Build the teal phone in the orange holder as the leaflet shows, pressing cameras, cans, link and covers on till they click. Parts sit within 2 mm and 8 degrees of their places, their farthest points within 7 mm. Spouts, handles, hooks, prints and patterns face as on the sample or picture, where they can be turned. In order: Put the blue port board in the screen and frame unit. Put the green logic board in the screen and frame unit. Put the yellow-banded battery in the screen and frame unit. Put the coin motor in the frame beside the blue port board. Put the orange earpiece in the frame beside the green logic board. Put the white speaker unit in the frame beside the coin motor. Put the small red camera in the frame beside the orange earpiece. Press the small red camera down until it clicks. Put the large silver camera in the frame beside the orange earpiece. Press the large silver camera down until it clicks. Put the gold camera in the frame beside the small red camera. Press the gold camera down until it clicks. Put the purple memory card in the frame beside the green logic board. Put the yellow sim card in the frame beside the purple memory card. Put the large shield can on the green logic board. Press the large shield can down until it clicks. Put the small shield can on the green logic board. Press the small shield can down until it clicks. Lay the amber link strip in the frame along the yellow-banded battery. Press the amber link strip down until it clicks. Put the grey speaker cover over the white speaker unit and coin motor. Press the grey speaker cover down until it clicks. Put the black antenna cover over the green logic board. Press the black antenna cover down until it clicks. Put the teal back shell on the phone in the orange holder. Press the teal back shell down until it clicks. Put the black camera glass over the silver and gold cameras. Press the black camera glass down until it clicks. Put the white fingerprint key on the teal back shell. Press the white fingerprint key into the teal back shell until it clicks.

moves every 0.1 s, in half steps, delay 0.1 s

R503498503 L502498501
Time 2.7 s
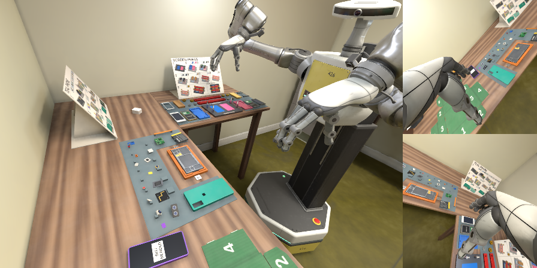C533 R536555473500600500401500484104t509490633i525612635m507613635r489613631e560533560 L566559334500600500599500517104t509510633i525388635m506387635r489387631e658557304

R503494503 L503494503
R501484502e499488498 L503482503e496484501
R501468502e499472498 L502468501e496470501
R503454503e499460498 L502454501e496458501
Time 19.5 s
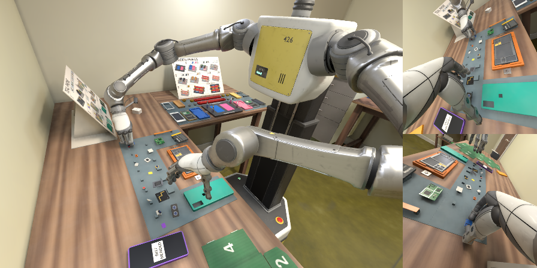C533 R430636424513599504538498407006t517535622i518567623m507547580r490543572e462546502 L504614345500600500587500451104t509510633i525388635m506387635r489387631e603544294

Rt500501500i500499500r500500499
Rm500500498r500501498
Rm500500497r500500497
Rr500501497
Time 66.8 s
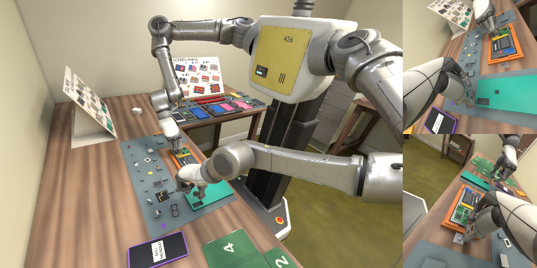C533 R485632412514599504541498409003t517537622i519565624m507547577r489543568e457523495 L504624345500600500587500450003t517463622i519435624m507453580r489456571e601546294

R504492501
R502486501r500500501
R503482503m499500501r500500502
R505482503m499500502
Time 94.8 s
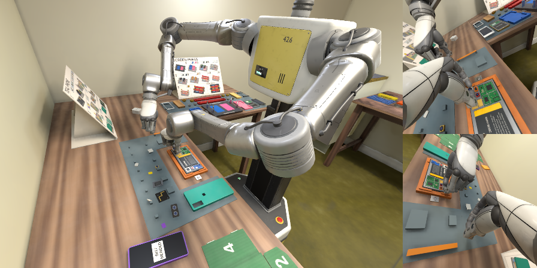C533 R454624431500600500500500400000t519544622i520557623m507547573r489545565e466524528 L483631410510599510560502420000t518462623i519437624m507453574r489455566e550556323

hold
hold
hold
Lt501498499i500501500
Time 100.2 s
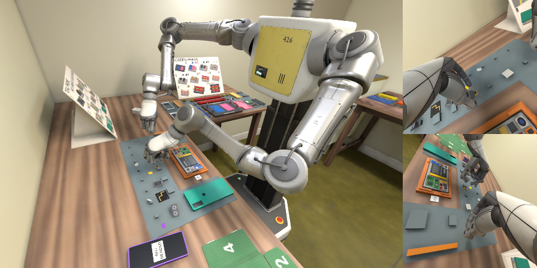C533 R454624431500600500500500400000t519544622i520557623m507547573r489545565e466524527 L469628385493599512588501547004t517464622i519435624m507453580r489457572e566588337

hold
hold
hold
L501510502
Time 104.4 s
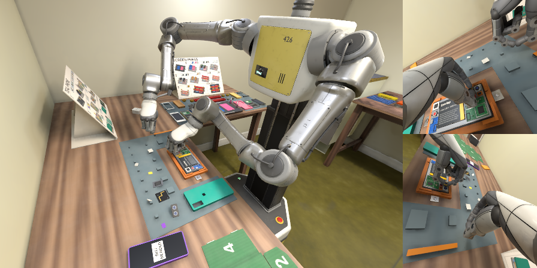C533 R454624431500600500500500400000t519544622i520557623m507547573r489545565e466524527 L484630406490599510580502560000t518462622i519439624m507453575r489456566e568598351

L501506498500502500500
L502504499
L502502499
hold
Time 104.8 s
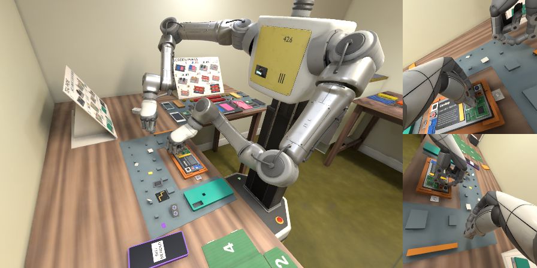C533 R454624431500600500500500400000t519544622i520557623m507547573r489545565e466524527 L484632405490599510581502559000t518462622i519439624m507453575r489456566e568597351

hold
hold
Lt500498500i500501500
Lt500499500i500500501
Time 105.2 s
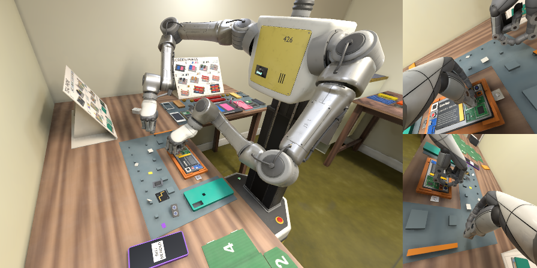C533 R454624431500600500500500400000t519544622i520557623m507547573r489545565e466524527 L484632405490599510581502559000t518461622i519439624m507453575r489456566e569597351

Lt500501500i500499500
hold
Lt500502500i500498499
Lt500502500
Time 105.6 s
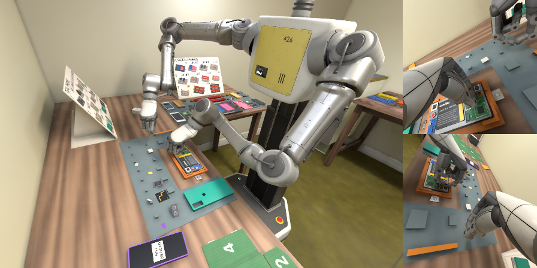C533 R454624431500600500500500400000t519544622i520557623m507547573r489545565e466524527 L484632405490599510581502559000t518462622i519439624m507453575r489456566e569598351

L504496499t500503501
L504492499
L502486499i500499501
L502480499t500499500i499498500m500500502r500501503
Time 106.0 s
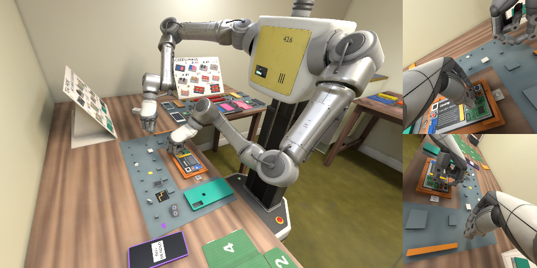C533 R454624431500600500500500400000t519544622i520557623m507547573r489545565e466524527 L484631405490599510581502559002t517464622i519437623m507453575r489456566e569598350

L502482499r500501504
Lm500500502
Lm500500502r500500502
Lm500500502
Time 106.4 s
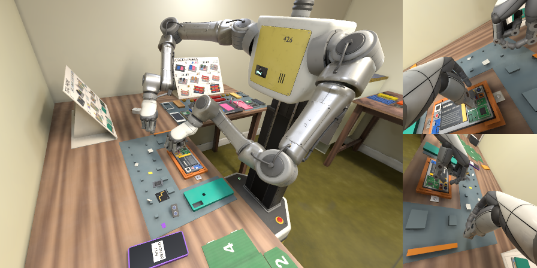C533 R454624431500600500500500400000t519544622i520557623m507547573r489545565e466524527 L484629405490599510581502559003t517463622i519435623m507453576r489457569e568597350

Lm500500502r500500501
Lt500497500i500503500m500500503
L504502499t501495500i501505500
L505504496501500498500t501495500
L507506496t501495500i501505500
L505506496t501495500i500505500
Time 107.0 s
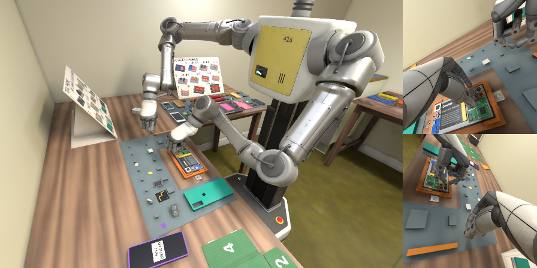C533 R454624431500600500500500400000t519544622i520557623m507547573r489545565e466524527 L484629405491599510581501559000t518459622i519439624m507453580r489457571e568597350

L504508499502500499500i500505500
L502508499t500498499i500502499
L502508499t501496498i501504498m500500498r500500498
L504508499m500500497r500500497
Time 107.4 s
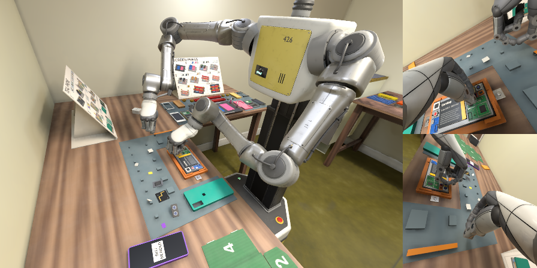C533 R454624431500600500500500400000t519544622i520557623m507547573r489545565e466524527 L485631405492599511581500559000t519456623i519443624m507453580r489457571e569598350

L504510499t501494499i501504499m500500496r500500497
L504514499t501491497i501508497m500500496r500500497
L504516499t501489496i501509496m500500497r500500497
Lt501490496m500500497r500500497e499498496
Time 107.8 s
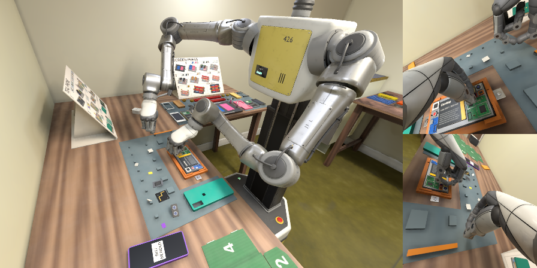C533 R454624431500600500500500400000t519544622i520557623m507547573r489545565e466524527 L485632405491599511581500559000t519455622i520443623m507453576r489457568e570598350

L504516499t501490496m500500497r500499497
Lt501490497m500500497r500499497
Lt501490497m500500497r500499497
Lt501490497m500500497
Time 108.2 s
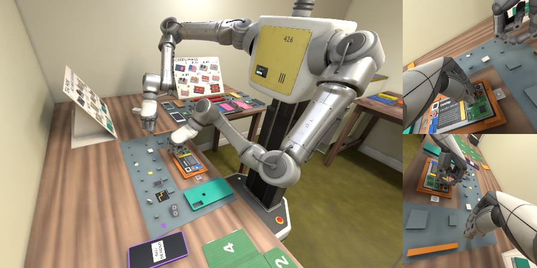C533 R454624431500600500500500400000t519544622i520557623m507547573r489545565e466524527 L485632405491599511581500559000t519455621i520444622m507453572r489456564e569597350

L504506499t500492497i501507497m500500499
L502486499t500498499i500501499m500500502r500501504
L502470493t499506501i499494501m499500505r500501508
L503460482t499508501i499492501r500501509
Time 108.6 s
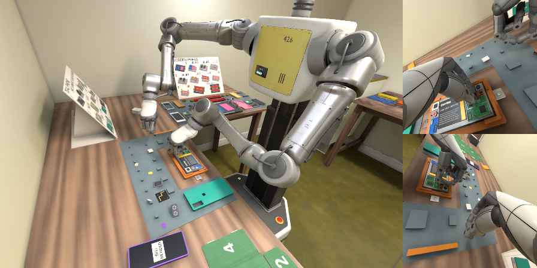C533 R454624431500600500500500400000t519544622i520557623m507547573r489545565e466524527 L485631405492599511581500559000t519455621i520443623m507453571r489456563e569597350

L505470457
L504484426m500500502e520480445
L504494401m500500502e532476429
L502496389499500502500t500501500m500500502e540474427
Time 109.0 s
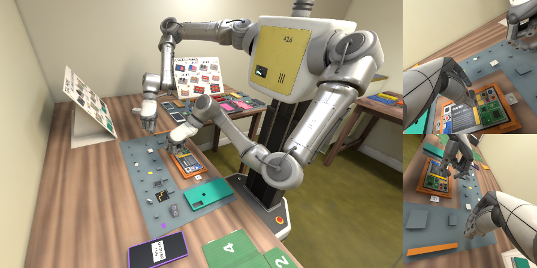C533 R454624431500600500500500400000t519544622i520557623m507547573r489545565e466524527 L485625399492599511581500559002t518462622i519436624m507453575r489457571e571595343

L503498385m500500502e545474429
L503498385m500500502e546470433
L503498385m500500502e545468438
L503498385m500500502e544466442
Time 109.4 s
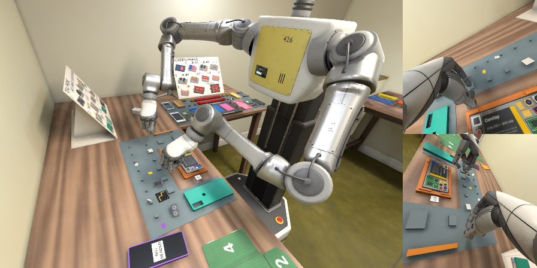C533 R454624431500600500500500400000t519544622i520557623m507547573r489545565e466524527 L485625373491599511581501559003t517463622i519435624m507453578r489457571e580589328

L505498384498498501500m500499502e543466444
L503498385e540464449
L504498387499498502500e539464454
L503498385e536464459
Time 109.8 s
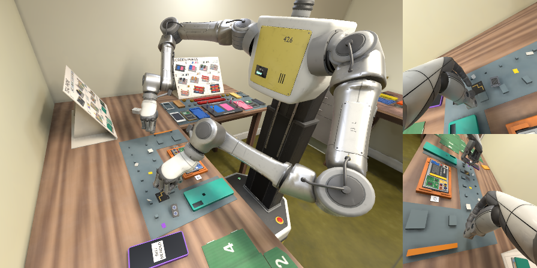C533 R454624431500600500500500400000t519544622i520557623m507547573r489545565e466524527 L485625349491599510581501559003t517463622i519435624m507453580r489457571e589582317

L504502397e531470469
L503510420e521480480
L502518449
L502524477
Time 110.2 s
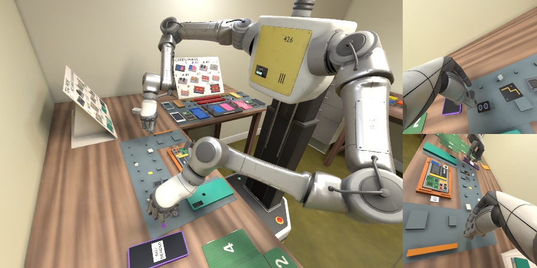C533 R454624431500600500500500400000t519544622i520557623m507547573r489545565e466524527 L485626328490599510580502559003t517463622i519435624m507453580r489457571e596576310

L503520495
hold
hold
hold
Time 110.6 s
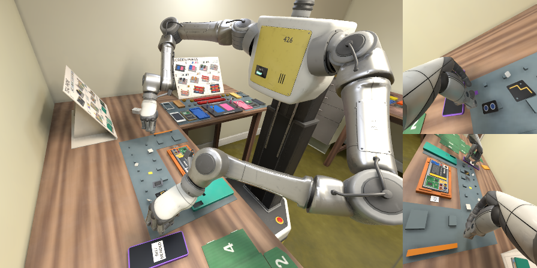C533 R454624431500600500500500400000t519544622i520557623m507547573r489545565e466524527 L486630324490599510580502560003t517463622i519435624m507453580r489457571e597577310

L501512502
L499524502
L499528502
L499522502
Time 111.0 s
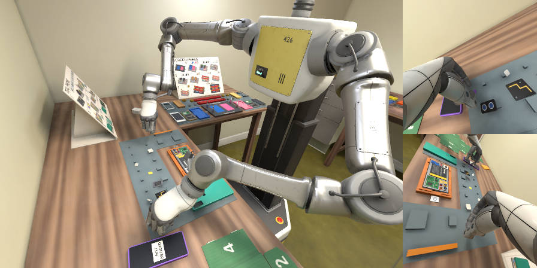C533 R454624431500600500500500400000t519544622i520557623m507547573r489545565e466524527 L485632325490599510580502560003t517463622i519435624m507453580r489457571e597578311

Rt500501499 L499516504
L501510502
hold
hold
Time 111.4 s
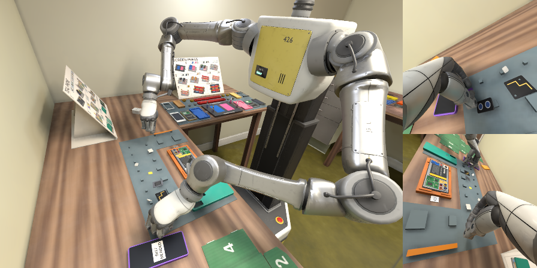C533 R454624431500600500500500400000t519544622i520557623m507547573r489545565e466524527 L485636325490599510580502560003t517463622i519435624m507453580r489457571e597580313

Lt500499500i500501500
Lt501495500i500504500
Rt500502499
Li501504500
Lt501496500i501504500
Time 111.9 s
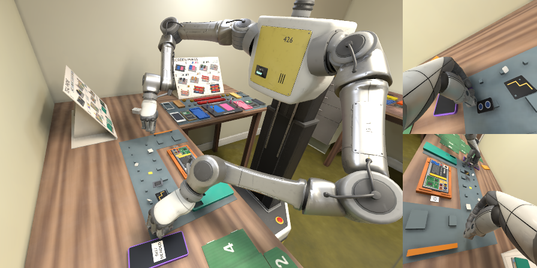C533 R454624431500600500500500400000t519544622i520557623m507547573r489545565e466524527 L485637325490599510580502560000t518459622i519438623m507453580r489457571e597580313

Lt500496500i500504500
Lt500501500i500504500
Lt500501500i500505500
Lt500497499i500502499
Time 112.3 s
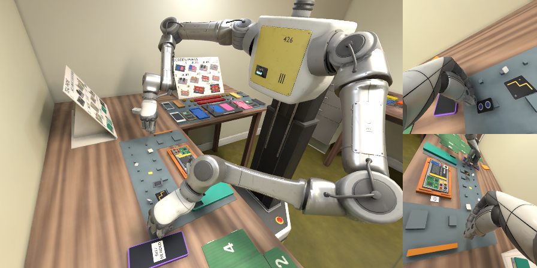C533 R454624431500600500500500400000t519544621i520557623m507547573r489545565e466524527 L485636325490599510580502560000t518459623i519441624m507453580r489457571e597580313

Lt501494498i501502498m500500497r500500497
Rt500502500
Lm500500496r500500497
Li500503499m500500497r500500497
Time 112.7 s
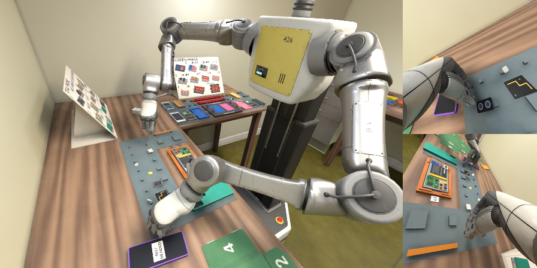C533 R454624431500600500500500400000t519544622i520557623m507547573r489545565e466524527 L485637325490599510580502560000t518458622i520440624m507453577r489457569e597580313

hold
Lm500500497r500499498
L502500499
L502494499
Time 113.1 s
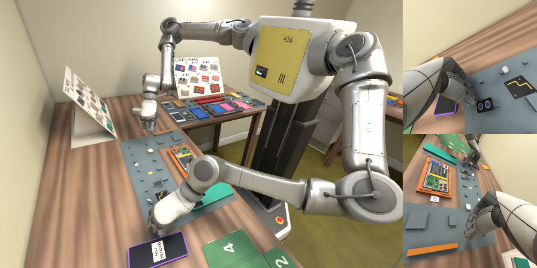C533 R454624431500600500500500400000t519544622i520557623m507547573r489545565e466524527 L485637325490599510580502560000t518458622i519440624m507452574r489456566e597580313

L502484499
L502468501502500501500
L503456510505502503500e500480485
L504460538507502504500e498490492
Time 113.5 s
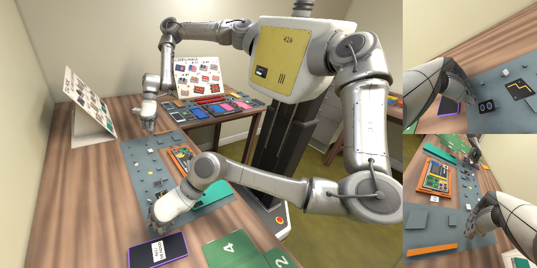C533 R454624431500600500500500400000t519544622i520557623m507547573r489545565e466524527 L485634325490599510580502560000t518457622i519440624m507453573r489456566e597579312

L507470569510502506500e496508507
L507484593510502506500e494526522
L508494602512504505500e492534529
L509500606512504505500e491538536
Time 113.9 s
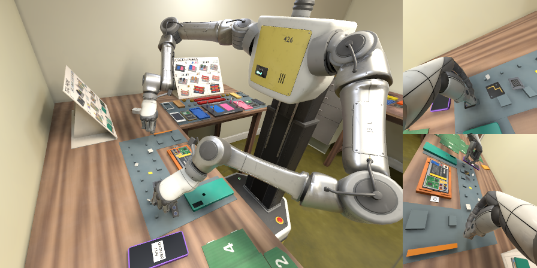C533 R454624431500600500500500400000t519544622i520557623m507547573r489545565e466524527 L486627341486598517581501558000t518457622i519439624m507453573r489456566e597580313

Rt500503499 L508500604512504507500e490538538
L508498604512504507500e489538541
L511502605512504505500e488540545
L508500604512502505500e486540547
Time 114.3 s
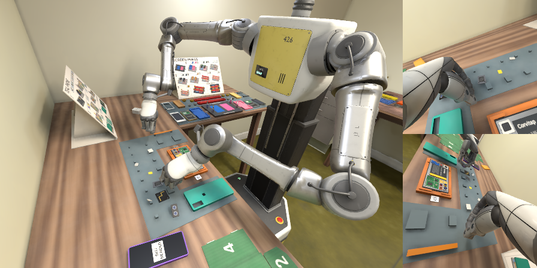C533 R454624431500600500500500400000t519544622i520557623m507547573r489545565e466524527 L487627363482595526583500556000t518457622i519439624m507453573r489456566e595588320

L509500606512502507500e487538549
L508500604512504507500
L508500602512504507500
Rt500502499 L509500597512504505500
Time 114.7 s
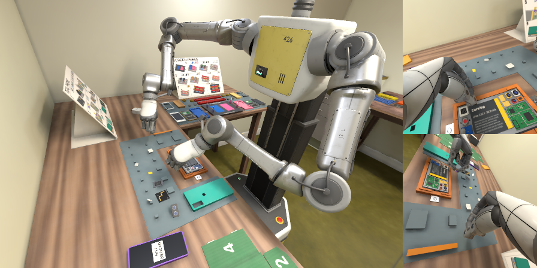C533 R454624431500600500500500400000t519544622i520557623m507547573r489545565e466524527 L488627385479592534584499554000t518457622i519439624m507453573r489456566e593596331

L508502589512502505500
L507506569509502504500e494520539
L504510545505502503500e496512524
L503514520503502503500e501508512
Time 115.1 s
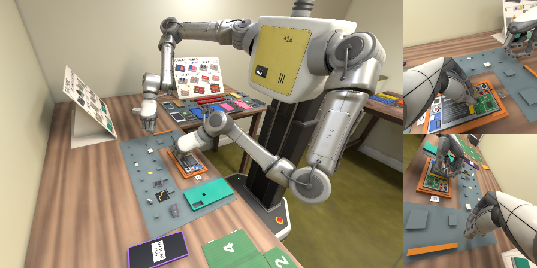C533 R454624431500600500500500400000t519544622i520557623m507547573r489545565e466524527 L489628402477588541585498553000t518457622i519439625m507453573r489456566e592603342

L504514507e507506504
L504510501502500501500
hold
hold
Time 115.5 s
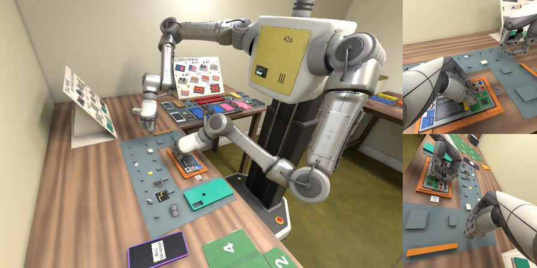C533 R454624431500600500500500400000t519544622i520557623m507547573r489545565e466524527 L489631404476588542585498552000t518457622i519439625m507453573r489456566e593604344

hold
L502500499500512500500
L502504499500522500500
L504506499500516500500
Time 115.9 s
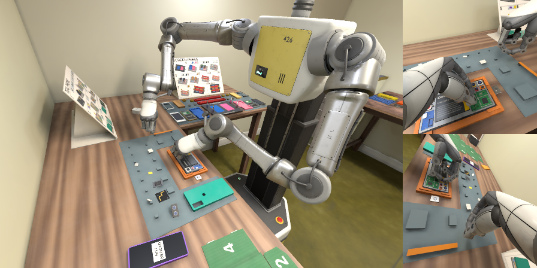C533 R454624431500600500500500400000t519544622i520557623m507547573r489545565e466524527 L489631404478588543588498548000t518457622i519439625m507453573r489456566e593604343

L504504499
hold
hold
hold
L504504499
